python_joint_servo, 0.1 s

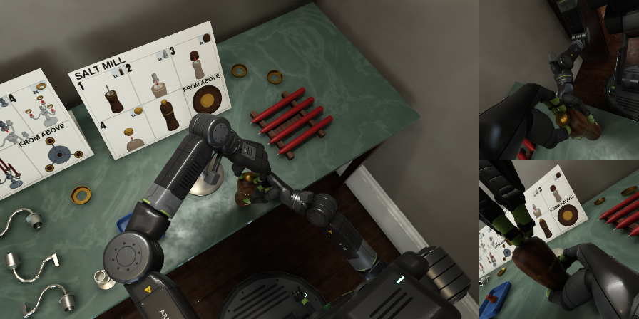R joints -5 10 -12 124 -151 42 -121, 437 -55 61, 32 88 -34, 94 -34 0, 38, tips 16 20 124, 25 72 125, 6 74 126, -10 43 56, -22 42 51. L joints 92 12 -81 74 120 -82 -65, 439 -56 174, 0 1 -100, 60 80 1, 25, tips 16 -26 124, 24 -66 126, 7 -66 126, -10 -43 56, -22 -42 51. Torso joints 275. Base. Camera 170 187 1055, 33 -25 -91, -50 -86 6
right.servo_j([-0.083, 0.180, -0.215, 2.165, -2.629, 0.729, -2.120])
right.gripper.move(0.038)
right.move_thumb(0.016, 0.020, 0.124)
right.move_index(0.025, 0.072, 0.125)
right.move_middle(0.006, 0.074, 0.126)
right.move_ring(-0.010, 0.043, 0.056)
right.move_little(-0.022, 0.042, 0.051)
left.servo_j([1.604, 0.209, -1.413, 1.284, 2.088, -1.439, -1.142])
left.gripper.move(0.025)
left.move_thumb(0.016, -0.026, 0.124)
left.move_index(0.024, -0.066, 0.126)
left.move_middle(0.007, -0.066, 0.126)
left.move_ring(-0.010, -0.043, 0.056)
left.move_little(-0.022, -0.042, 0.051)
torso.move(0.275)
base.move(0.000, 0.000, 0.000)

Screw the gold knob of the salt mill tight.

right.servo_j([-0.084, 0.182, -0.215, 2.162, -2.627, 0.724, -2.121])
right.gripper.move(0.023)
right.move_thumb(0.019, 0.055, 0.112)
right.move_index(0.022, 0.053, 0.120)
right.move_middle(0.006, 0.059, 0.121)
right.move_ring(-0.011, 0.042, 0.056)
left.servo_j([1.639, 0.359, -1.475, 1.558, 1.917, -1.117, -0.578])
left.gripper.move(0.032)
left.move_thumb(0.015, -0.023, 0.124)
left.move_index(0.023, -0.071, 0.125)
left.move_middle(0.007, -0.070, 0.126)
left.move_ring(-0.010, -0.041, 0.062)
left.move_little(-0.021, -0.040, 0.056)
